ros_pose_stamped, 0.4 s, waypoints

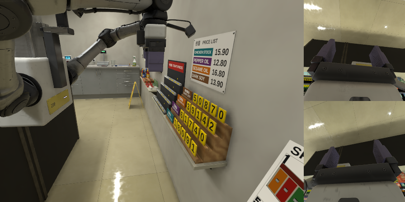R 518 -293 420, 0 0 -100, 0 -100 0, 94. L 544 211 437, 0 0 -100, 0 -100 0, 94. Base. Camera 462 -731 454, 12 94 -31, 99 -12 2
right_pose: {position: {x: 0.5184, y: -0.2929, z: 0.4201}, orientation: {x: -1.000, y: 0.000, z: 0.000, w: 0.001}}
right_gripper: {position: 0.0940}
left_pose: {position: {x: 0.5436, y: 0.2111, z: 0.4367}, orientation: {x: 1.000, y: 0.001, z: 0.000, w: 0.000}}
left_gripper: {position: 0.0940}
base: {forward: 0.0000, left: 0.0000, turn_left: 0.000}

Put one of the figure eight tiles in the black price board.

right_pose: {position: {x: 0.5183, y: -0.2944, z: 0.4205}, orientation: {x: -1.000, y: 0.000, z: 0.000, w: 0.000}}
left_pose: {position: {x: 0.5435, y: 0.2097, z: 0.4362}, orientation: {x: 1.000, y: 0.000, z: 0.000, w: 0.000}}
base: {forward: 0.0000, left: -0.0004, turn_left: -0.193}
